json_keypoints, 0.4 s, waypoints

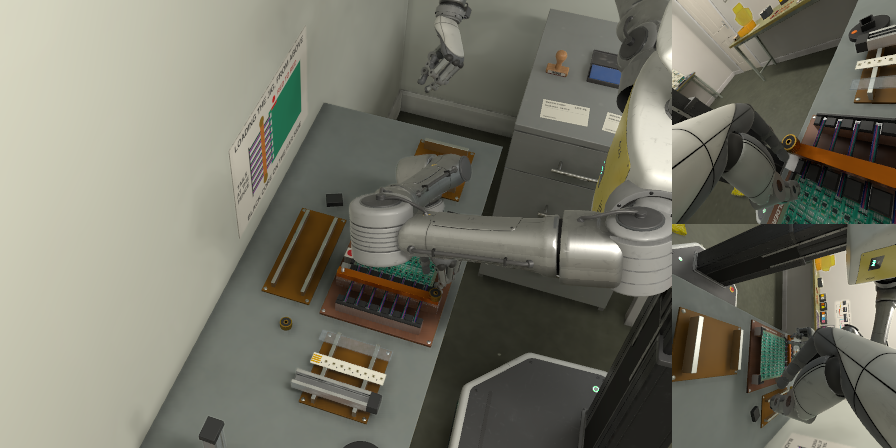R 513 -426 211, 48 43 -76, -67 74 0, 3, tips 16 37 135, 17 65 136, 7 47 80, -11 43 71. L 390 9 70, 0 0 -100, 74 -68 0, 17, tips 14 -26 134, 17 -70 134, 7 -47 80, -11 -43 71. Base. Camera 318 1043 1465, 17 -62 -77, -96 -28 1
{"right": {"points": [454.7, -477.6, 303.0, 520.2, -434.8, 211.3, 504.9, -417.7, 211.2], "thumb": [16.2, 36.8, 134.7], "index": [17.3, 64.6, 135.8], "middle": [6.5, 47.4, 79.9], "ring": [-10.7, 43.3, 70.9]}, "left": {"points": [389.7, 8.8, 190.2, 403.1, -3.7, 70.2, 376.1, 21.1, 70.2], "thumb": [14.5, -25.7, 134.2], "index": [16.7, -70.1, 134.1], "middle": [7.1, -47.1, 80.2], "ring": [-10.7, -43.3, 71.0]}, "base": [0.0, 0.0, 0.000]}

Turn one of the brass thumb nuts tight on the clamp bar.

{"right": {"points": [455.0, -477.1, 303.1, 520.5, -434.3, 211.4, 505.0, -417.2, 211.3], "thumb": [16.1, 37.0, 134.7], "index": [16.8, 64.6, 136.0], "middle": [6.5, 47.3, 79.4], "ring": [-10.7, 43.3, 70.3]}, "left": {"points": [385.2, 38.2, 190.0, 403.0, 29.7, 69.9, 366.8, 47.4, 70.1], "thumb": [14.2, -25.4, 134.1], "index": [15.3, -77.5, 135.4], "middle": [7.1, -47.1, 80.3], "ring": [-10.7, -43.7, 70.5]}, "base": [0.0, 0.1, 0.000]}
